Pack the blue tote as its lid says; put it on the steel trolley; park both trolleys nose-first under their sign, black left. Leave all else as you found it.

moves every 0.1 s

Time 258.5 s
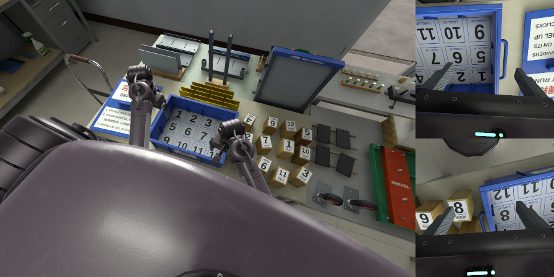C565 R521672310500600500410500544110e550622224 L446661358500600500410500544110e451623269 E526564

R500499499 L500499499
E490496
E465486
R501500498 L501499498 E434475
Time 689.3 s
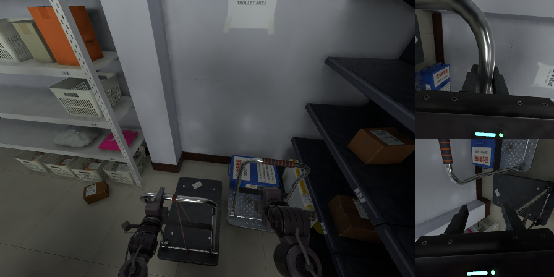C541 R550640328500571570499570429060e575627205 L456658345504519598501402519023e426626206 E500540

B544501501
B537501501
B530500501
B523500501
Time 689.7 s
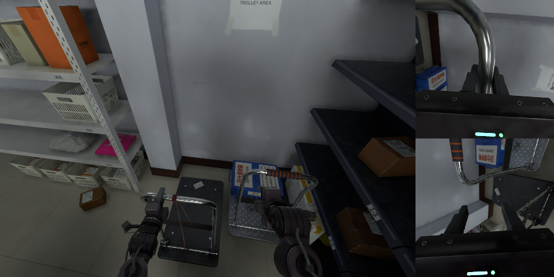C541 R550640328500571570499570429060e575627206 L456658345504519598501402519023e426626207 E500540

B515500500
hold
hold
hold
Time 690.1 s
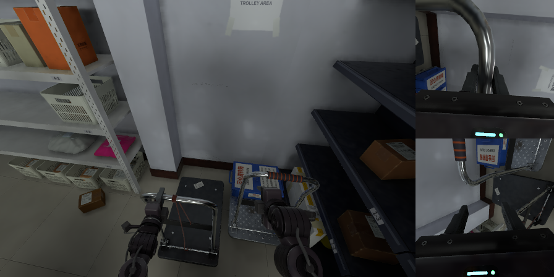C541 R550640328500571570499570429060e575627208 L456658345503519598501402519023e426626209 E500540

hold
L502500501
hold
hold
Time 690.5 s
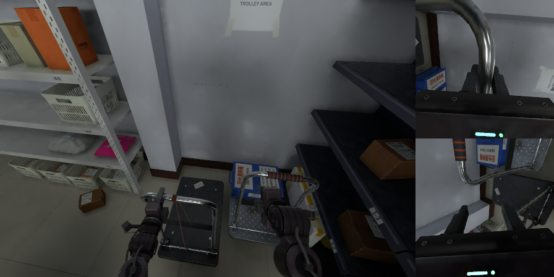C541 R550640328500571570499570429060e575627208 L456658346503519598501402519023e426626209 E500540

hold
L500499499500500500500
hold
hold
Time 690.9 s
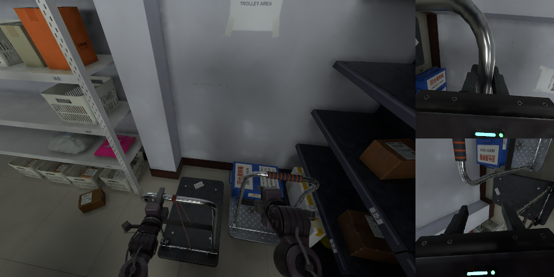C541 R550640328500571570499570429060e575627208 L456658345503519598502402519023e426626209 E500540

hold
hold
hold
hold
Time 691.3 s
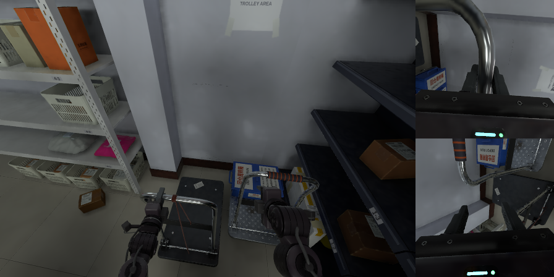C541 R550640328500571570499570429060e575627208 L456658345503519598502402519023e426626209 E500540

hold
hold
hold
hold
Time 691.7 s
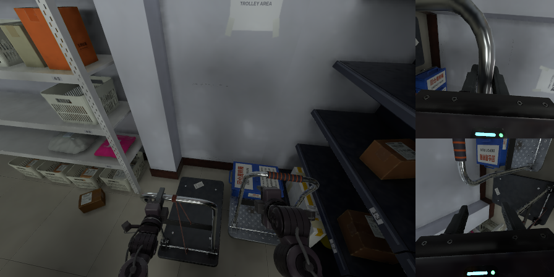C541 R550640328500571570499570429060e575627208 L456658345503519598502402519023e426626209 E500540

hold
hold
hold
hold
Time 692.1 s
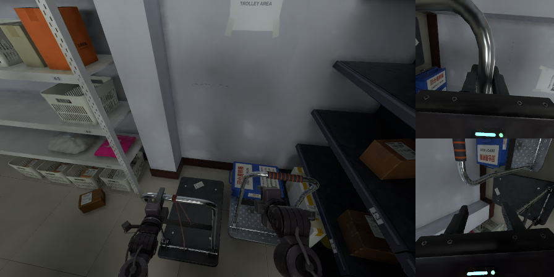C541 R550640328500571570499570429060e575627208 L456658345503519598502402519023e426626209 E500540

hold
hold
hold
hold
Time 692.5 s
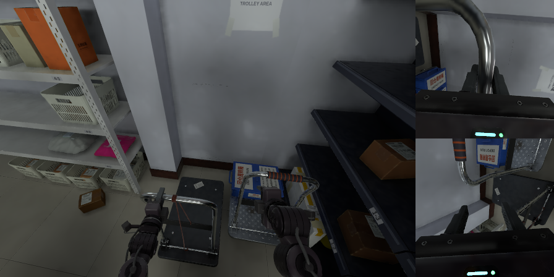C541 R550640328500571570499570429060e575627208 L456658345503519598502402519023e426626209 E500540

hold
hold
hold
hold
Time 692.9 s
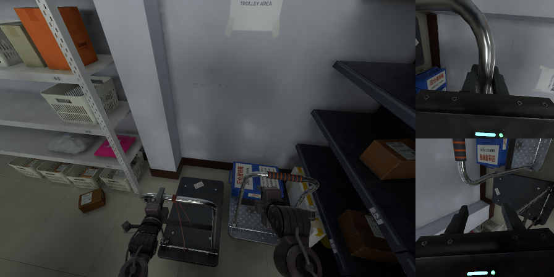C541 R550640328500571570499570429060e575627208 L456658345503519598502402519023e426626209 E500540

hold
hold
L501499510
L502499521
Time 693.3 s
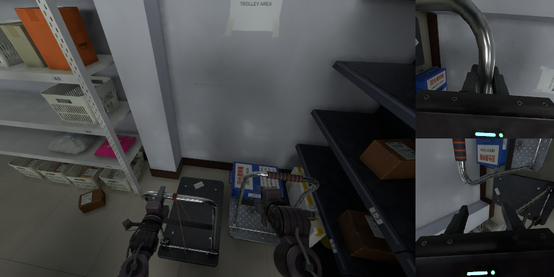C541 R550640328500571571499571429060e575627209 L456658349503520598502402520023e427627211 E500540

L502499529
L503499534
L504499535
L504499532
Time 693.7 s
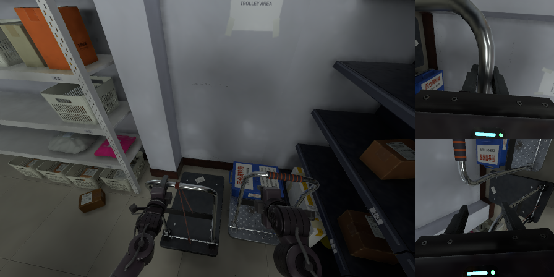C541 R550640328500571570499570429060e575627208 L457658363504519598502402519023e429630222 E500540

L504499527
L504499523500501499500
L504499520500502499500
L504499519500503499500
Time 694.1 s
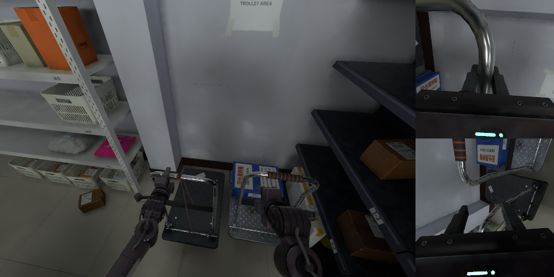C541 R550640328500571570499570429060e575627208 L458658373505519598502402519023e432631233 E500540

L505499519500504499500
L505499519501504499500
L505499519501504499500
L505499518500504499500
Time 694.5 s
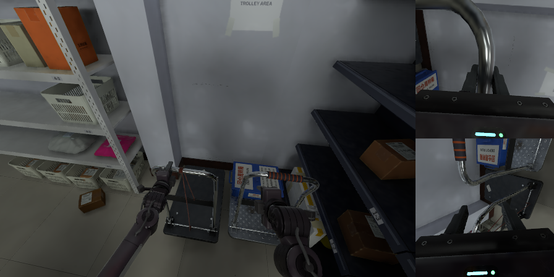C541 R550640328500571570499570429060e575627208 L459657382509518598502402517023e432630241 E500540

L505499518500504499500
L505499518500504499500
L505499517500504500500
L504499516500504500500
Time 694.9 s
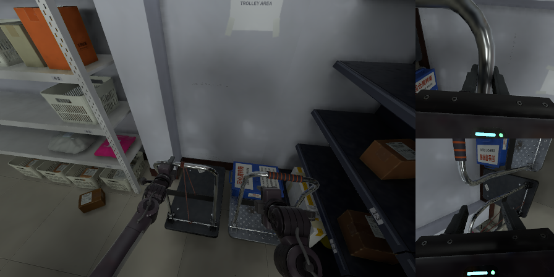C541 R550640328500571570499570429060e575627208 L460657391514517598503402517023e433629250 E500540

L504499509
hold
hold
hold
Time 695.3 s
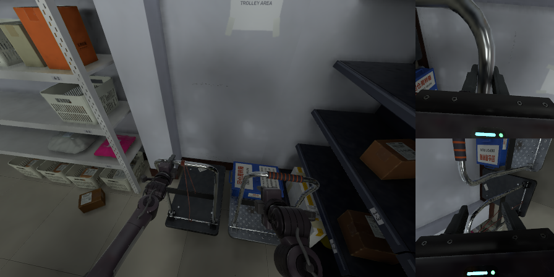C541 R550640328500571570499570429060e575627207 L461657392515517597503401517023e433628252 E500540

hold
hold
hold
hold
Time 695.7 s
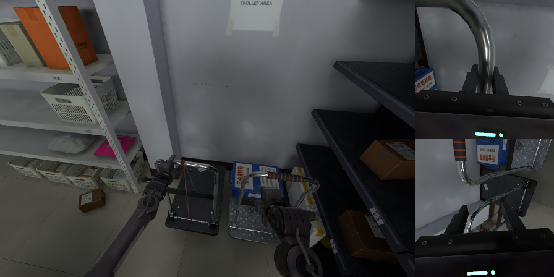C541 R550640328500571570499570429060e575627207 L461657392515517597503401517023e433628252 E500540

hold
hold
hold
hold
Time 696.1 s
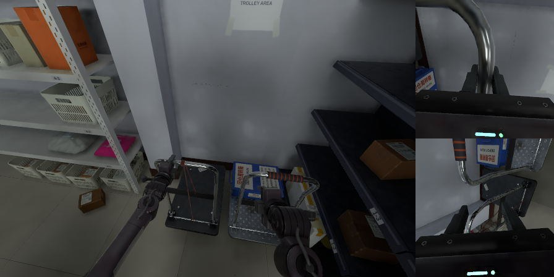C541 R550640328500571570499570429060e575627207 L461657392515517597503401517023e433628252 E500540

hold
hold
hold
hold
